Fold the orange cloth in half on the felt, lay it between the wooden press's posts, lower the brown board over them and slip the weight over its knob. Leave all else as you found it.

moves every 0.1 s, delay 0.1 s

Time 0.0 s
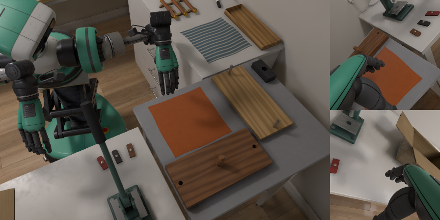C555 R405688357500600500518500402096t515488623i521606624m504606625r487607622l472604602e318664385 L496690417500600500482500598096t515512623i521394624m504394625r487393622l472396602e490702500

hold
R500495501 L500496501
R499486502499500500500e500489504 L499488502499500500500e504501490
R499476504e500479507 L499478503e506496486
R500469504e499471510 L499470503e505485488
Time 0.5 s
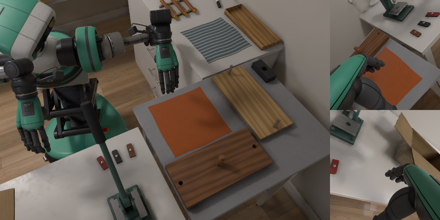C555 R405684357500600499517500402096t515488623i521606624m504606625r487607622l472604602e319662385 L496687418500600499482501598096t515512623i521394624m504394625r487393622l472396602e491703498

R500470503e501472510 L499470502e504478491
R500474499e500474509 L499474500e503478493
R500478497e500476508 L500477497e501479495
R500483497e499477507 L500481497e500481497
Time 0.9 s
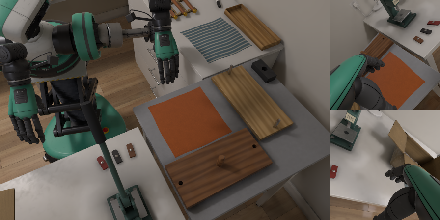C555 R405672358500600499518499402096t515488623i521606624m504606625r487607622l472604602e319651389 L496675419500600499482501598096t515512623i521394624m504394625r487393622l472396602e493695494

R500488498e499480506 L500487497e499485498
R500497498501500500500e499490503 L500496498501500500500e499496495
hold
hold
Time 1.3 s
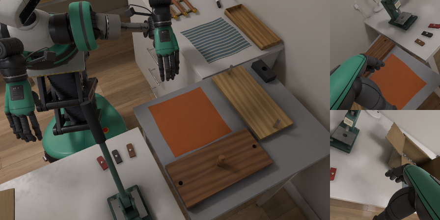C555 R404669357499600500518500402096t515488623i521606624m504606625r487607622l472604602e319643392 L496671418500600500482500598096t515512623i521394624m504394625r487393622l472396602e493690492

hold
R500497501
hold
hold
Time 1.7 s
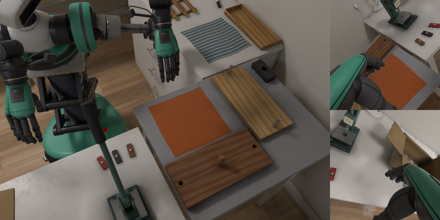C555 R405669357500600500518500402096t515488623i521606624m504606625r487607622l472604602e319644391 L496671417500600500482500598096t515512623i521394624m504394625r487393622l472396602e493690491

Li501500500r500508501l500501501
Li502500500m501500500r500538496l502520507
Li502500500m502500500r502563471l505552498
Lr502553450l507562471
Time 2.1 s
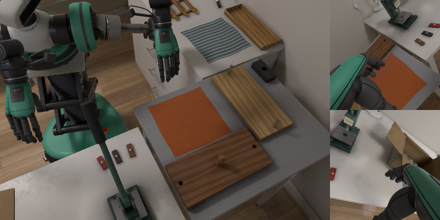C555 R405669357500600500518500402096t515488623i521606624m504606625r487607622l472604602e319643391 L496671417500600500482500598096t515512623i522395624m505394625r487420621l473409608e493690491

Lr502525452l505540452
Lr501504474l502513464
Ll500500483
Lr500500498
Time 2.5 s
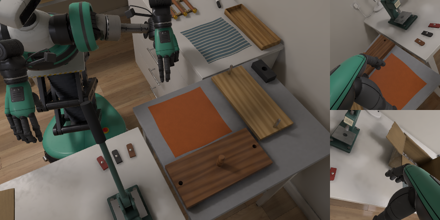C555 R405669357500600500518500402096t515488623i521606624m504606625r487607622l472604602e319643391 L496671417500600500482500598096t515512623i523394624m506394625r490460568l478462564e493690491

Lr500500498l500499497
Ri501500500r500492501l500499501
Ri502500500m501500500r500462496l502480507
Rm502500500r502437471l505448498
Ri502500500m502500500r502447450l507438471 Ll501500500
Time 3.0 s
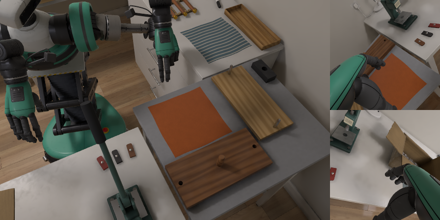C555 R405669357500600500518500402096t515488623i522605624m504606625r487592623l472599605e319643391 L496671417500600500482500598096t515512623i523394624m506394625r490460566l478461560e493690491

Rr502475452l505460452
Rl502487464
Rr501500492l500500483
Rr501500498
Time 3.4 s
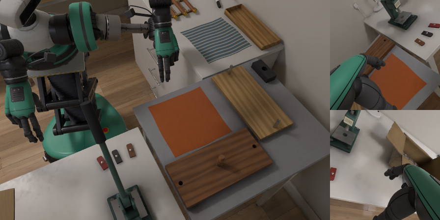C555 R405669357500600500518500402096t515488623i524605624m506606625r489540569l478538565e319643391 L496671417500600500482500598096t515512623i523394624m506394625r490460566l479461560e493690491

Rr500500498l500501497
R501501502501500498500l501501499
R504503505503500496500
R507506508507499494500e497502499
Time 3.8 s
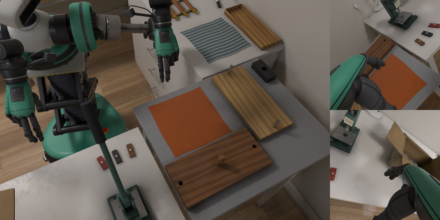C555 R405669357500600501518501402096t515488623i524605624m506606625r490540566l479539560e318644391 L496671417500600500482500598096t515512623i523394624m506394625r490460566l479461560e493690491

R510508512510499492500e496502499
R512509515513500489500e495501499
R515509520516501487500e493504498
R517508524520502484500e492506497
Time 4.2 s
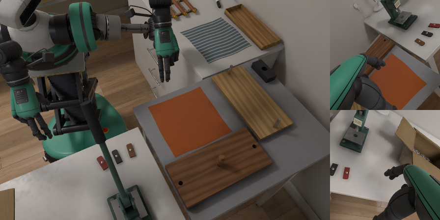C555 R409672362511598513519511402096t515488623i524605624m506606625r490540566l479539560e317645391 L496671417500600500482500598096t515512623i523394624m506394625r490460566l479461560e493690491

R519506528523503482500e491506497
R519503531527504480500e489506497
R520497533531506479500e488505498
R520490533536509478500e487508497
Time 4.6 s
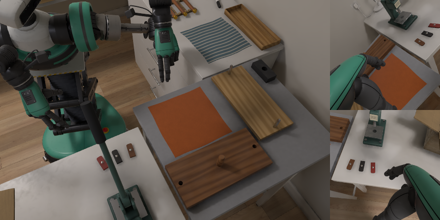C555 R418674374535585541521535409096t515488623i524605624m506606625r490540566l479539560e314646390 L496671417500600500482500598096t515512623i523394624m506394625r490460566l479461560e493690492

R520482532540511478500e487509497
R518474529544514478500e485510497
R516468522547516479500e485512497
R514459512551519479500e484511497
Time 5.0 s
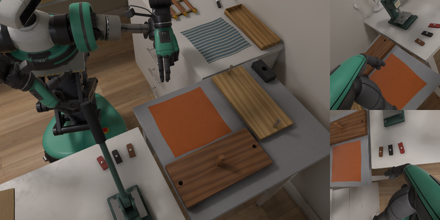C555 R427667388563540567525571434096t515488623i524605624m506606625r490540566l479539560e309650389 L496671418500600500482500598096t515512623i523394624m506394625r490460566l479461560e493690491

R510454501556521480500e484511498 Le500499501
R506450488560522481500e484511498
R501450474564523482500e483511499
R496453461567524483500e483510500
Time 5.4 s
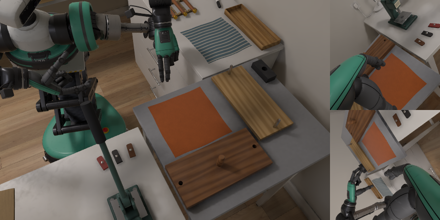C555 R432646389582472550537592489096t515488623i524605624m506606625r490540566l479539560e303653388 L496671418500600500482500598096t515512623i523394624m506394625r490460566l479461560e493690492

R490462451571525485500e485510500
R484475444573524486500e485512500
R478490442574524487500
R474507444574523488500
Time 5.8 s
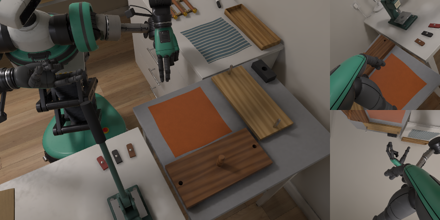C555 R429630368577442474562559551096t515488623i524605624m506606625r490540566l479539560e297657388 L496671418500600500482500598096t515512623i523394624m506394625r490460566l479461560e493690492

R471523451573522489500
R470536460570522490500
R469545473566521492500
R468552485563521494500
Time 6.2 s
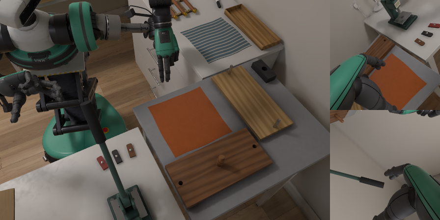C555 R417639345552492415584490553096t515488623i524605624m506606625r490540566l479539560e291659389 L496671417500600500482500598096t515512623i523394624m506394625r490460566l479461560e493690492

R468555497559521496500
R469555508555521498500
R470552517550520501500
R471547523545519503500
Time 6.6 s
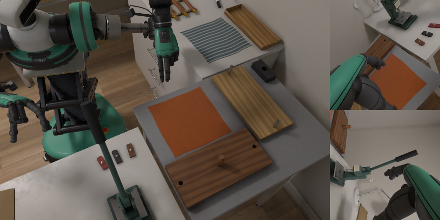C555 R404663343530560425591458503096t515488623i524605624m506606625r490540566l479539560e286662390 L496671417500600500482500598096t515512623i523394624m506394625r490460566l479461560e493690492

R472541527540517504500
R474534529536516505500
R476527528531514506500
R479522526525512506500
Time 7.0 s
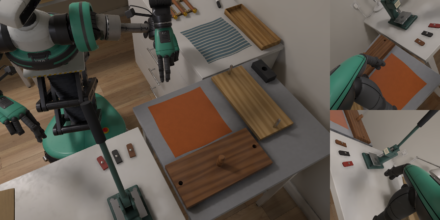C555 R392682354513593466587473459096t515488623i524605624m506606625r490540566l479539560e283664391 L496671417500600500482500598096t515512623i523394624m506394625r490460566l479461560e493690492

R482517523520510506500
R485512519516507506500
R489508514511505504500
R494504508507503503500
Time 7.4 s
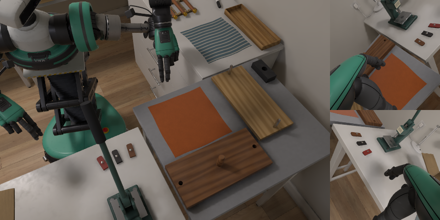C555 R384690365502600494581495442096t515488623i524605624m506606625r490540566l479539560e281664392 L496671417500600500482500598096t515512623i523394624m506394625r490460566l479461560e493690492

hold
hold
R500500500
hold
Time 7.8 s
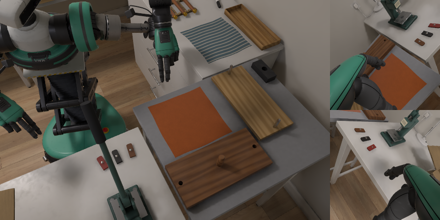C555 R382691367500600500580500440096t515488623i524605624m506606625r490540566l479539560e281664392 L496671417500600500482500598096t515512623i523394624m506394625r490460566l479461560e493690492

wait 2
L499500499500501500500
L498501498500502500500e500502497
L496502496500504501500e501503494
L494503494500505501500e501503494
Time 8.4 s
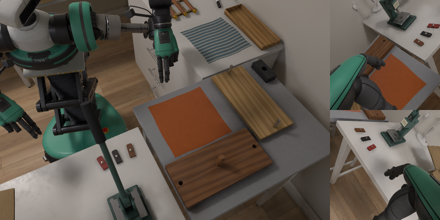C555 R382691368500600500580500440096t515488623i524605624m506606625r490540566l479539560e281664392 L496672417500600500484500599096t515512623i523394624m506394625r490460566l479461560e493690492

L491504492500506501500e501503495
R500498500 L489504491499508501500e500502495
L487505490499510501500e500504493
L485506488499512501500e500504492
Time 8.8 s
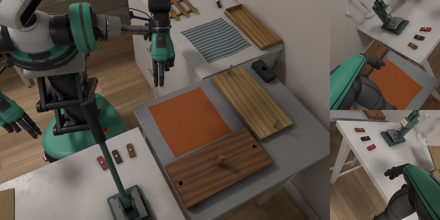C555 R382691367500600500580500440096t515488623i524605624m506606625r490540566l479539560e281665392 L492673414499600500493500600096t515512623i523394624m506394625r490460566l479461560e493691489

L482507485499513501500e500504490
L479507484499514501500e500505489
L476506483499515501500e501503487
L474506483498516501500e501503486
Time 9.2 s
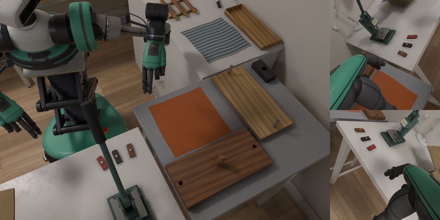C555 R382691367500600500580500440096t515488623i524605624m506606625r490540566l479539560e281664392 L484676408497600499512501599096t515512623i523394624m506394625r490460566l479461560e493692485

L472506483498518501500e501502486
L469505483497519501500e500502484
L467505483498520501500e500502482
L464504484497520501500e499501480
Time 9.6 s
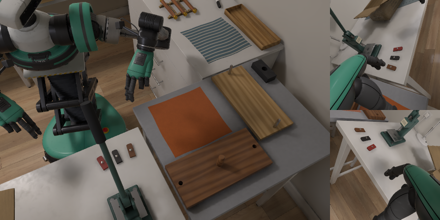C555 R382691367500600500580500440096t515488623i524605624m506606625r490540566l479539560e281665392 L473678401496600498536504593096t515512623i523394624m506394625r490460566l479461560e494693480

L462504485497521501500e499499481
L460503486497521501500e499498480
L460503488497521501500e499496479
L459503490497521501500e499494481
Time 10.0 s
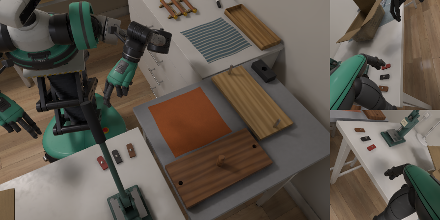C555 R382691368500600500580500440096t515488623i524605624m506606625r490540566l479539560e281664392 L458680395495600496561506579096t515512623i523394624m506394625r490460566l479461560e494692472

L459503492498521500500e499491481
L460502494498521500500e499489482
L461503496498520500500e499488484
L463504498498519500500e499486486
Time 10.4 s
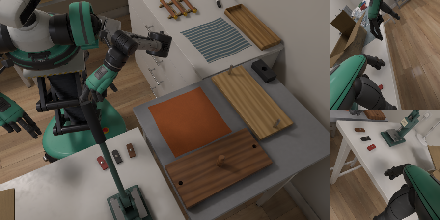C555 R382691367500600500580500440096t515488623i524605624m506606625r490540566l479539560e281664392 L442682392495600495582507557096t515512623i523394624m506394625r490460566l479461560e493689464

L465505500499518499500e499485487
L468505501499517499500e499484488
L470505502499516499500e499482490
L474507503500514499500e499481493
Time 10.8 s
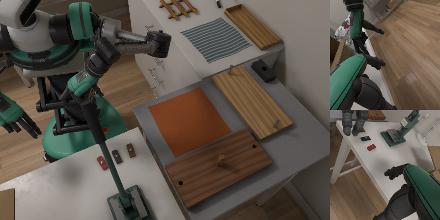C555 R382691367500600500580500440096t515488623i524605624m506606625r490540566l479539560e281664392 L428684391495600495593506536096t515512623i523394624m506394625r490460566l479461560e493683458

L477507504500513499500e498482493
L480507505500512499500e498484494
L483508505500510499500e498483496
L486508504501509499500e498482497
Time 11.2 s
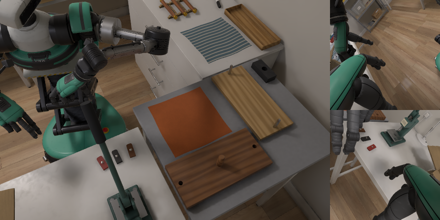C555 R382691368500600500580500440096t515488623i524605624m506606625r490540566l479539560e281664392 L419687393497600496598504518096t515512623i523394624m506394625r490460566l479461560e492675455

L489507504501507499500e499483500
L491507504501506499500e498484499
L494507504501505499500e498485500
L495506503501505499500e498487499
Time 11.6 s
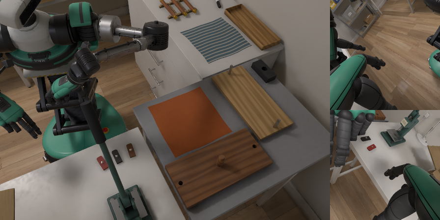C555 R382691367500600500580500440096t515488623i524605624m506606625r490540566l479539560e281664392 L415690394498600498600502508096t515512623i523394624m506394625r490460566l479461560e491669454

L497506502501504499500e499489500
L498505502e499490501
Re500502500 L499504502500502499500e498490504
L499503502e499491503
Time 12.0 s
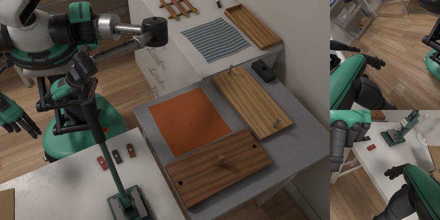C555 R382691367500600500580500440096t515488623i524605624m506606625r490540566l479539560e281664392 L414692395499600500600501504096t515512623i523394624m506394625r490460566l479461560e491664454

L499503501e499495501
L500501500501501500500e499496500
L500501501e499498499
L500500501500500500500e500498501
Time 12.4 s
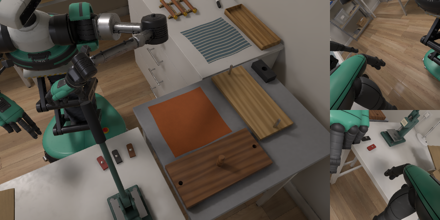C555 R382691367500600500580500440096t515488623i524605624m506606625r490540566l479539560e281665392 L414693396500600500600500502096t515512623i523394624m506394625r490460566l479461560e490661455

hold
hold
hold
hold
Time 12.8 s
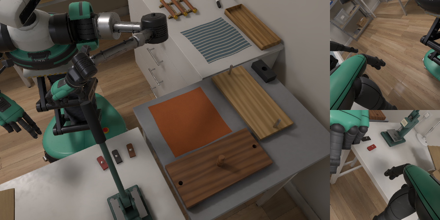C555 R382691368500600500580500440096t515488623i524605624m506606625r490540566l479539560e281665392 L414694396500600500600500502096t515512623i523394624m506394625r490460566l479461560e490661455

hold
B502502505
B505505514
B508510525
B511514535
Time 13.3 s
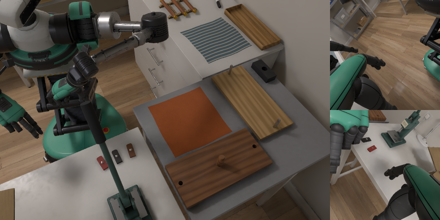C555 R384691367500600500581500441096t515488623i524605624m506606625r490540566l479539560e284665390 L415693396500600500600500504096t515512623i523394624m506394625r490460566l479461560e492661457

B514518544
B517522553
B519525562
B522528570
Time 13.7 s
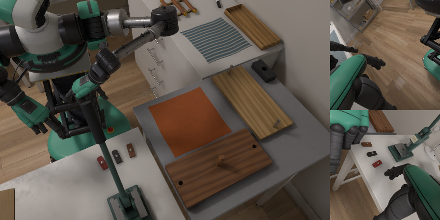C555 R406691367500600500587500451096t515488623i524605624m506606625r490540566l479539560e303665377 L433693399500600500599500515096t515512623i523394624m506394625r490460566l479461560e502661468

B524531576
B525534580
B525535584
B526535587
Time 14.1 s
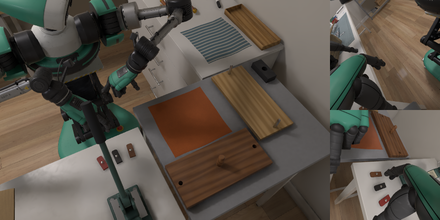C555 R444691371500600500595500470096t515488623i524605624m506606625r490540566l479539560e341665361 L464694408500600500594500535096t515512623i523394624m506394625r490460566l479461560e517661490

B527536588
B527536587
B526536585
B525534582
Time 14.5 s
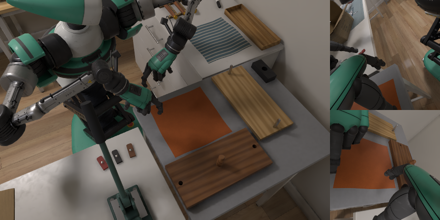C555 R485691387500600500600500494096t515488623i524605624m506606625r490540566l479539560e388665352 L496693428500600500582500557096t515512623i523394624m506394625r490460566l479461560e527661520

B524532578
B522529573
B520527566
B518523558
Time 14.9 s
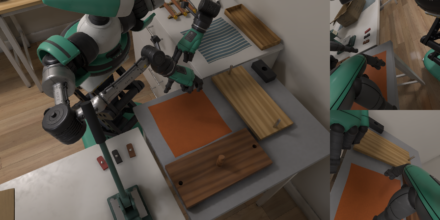C555 R519691409500600500599500516096t515488623i524605624m506606625r490540566l479539560e432665354 L521694452500600500568500574096t515512623i523394624m506394625r490460566l479461560e531661548

B516520549
B513516539
B510512529
B506507519
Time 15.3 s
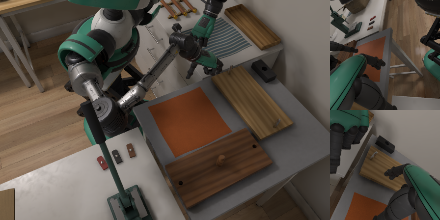C555 R538691428500600500595501530096t515488623i524605624m506606625r490540566l479539560e459665360 L534694470500600500556500583096t515512623i523394624m506394625r490460566l479461560e530661567

hold
hold
hold
hold
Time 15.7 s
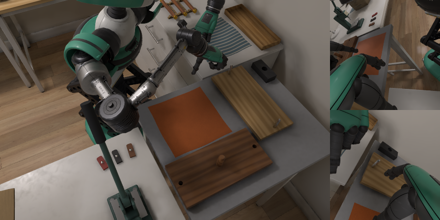C555 R542691432500600500594500533096t515488623i524605624m506606625r490540566l479539560e466665362 L536694474500600500554500584096t515512623i523394624m506394625r490460566l479461560e529661571

hold
R499502490t500503501i500494501m500497500 L496501490500502500500t500497501i500506501m500503500
R497504478t500508501i500489501m500492500 L491503478500504500500t500492501i500511501m500508500
R495507463t500512501i500486501m500488500 L486505464500507500500t500488501i501514501m500512500
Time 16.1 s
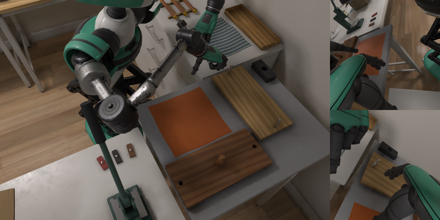C555 R542691431500600500594500533096t515488623i524604625m506606625r490540566l479539560e465665361 L535694473500600500554500584096t515512623i523396625m506394625r490460566l479461560e530660570

R494509455t500512500i500488500m500488500 L483506455500509500500t500488500i501512500m500512500e520489460
R494511450t500511500i500489500m500488500 L480507451499510500500t500489500i500511500m500512500e520490455
R494512449t500512500i500491500m500488500 L480508450499510500500t500488500i500509500m500512500e518492451
R494513449500500499500t500507500i500496500m500495500 L480510450499509500500t500493500i500505500m500505500e515494449
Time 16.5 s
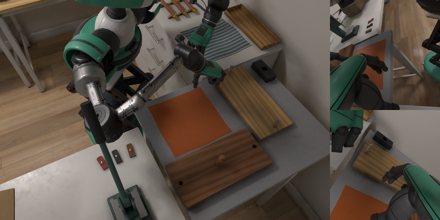C555 R539695415500600500594500533071t515503624i524587626m506591625r490540566l479539560e453670356 L529696457500600500564500577071t515497624i524413626m506409625r490460566l479461560e537657555

R494516449t500505500i500497500m500495500 L480514450499509500500t500495500i500503500m500505500e513497446
R494520450t500503500m500498500l500500499e469509494 L481519451499509500500t500497500i500502500m500502500e509503447
R495523452t500512499i499493499m500494499r500500498l500500498e472507496 L482522452499510500500t500488499i499506499m500506499r500500498l500500498e507509447
R495525454t500501500i500499500m500499500r501500500l500500499 L482523454499509500500t500499500i500501500m500501500r500499500l500500499e502508448
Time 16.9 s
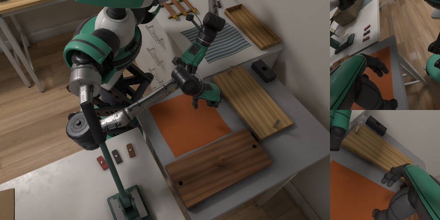C555 R537702394501600500594499533056t515511624i524581626m506583625r490540566l479539560e440674352 L521702437499600500573500568056t515489624i524419626m506417625r490460566l479461560e543656533

R494528457500501500500i500502500r500500501 L483527458499508500500i500498500r500500501l500500501e500513451
R495529466m500501500l500500501 L487529466499506500500r500500501l500500501e498513462
R497530477 L491531477499505500500t500502500
R499526489 L496526489
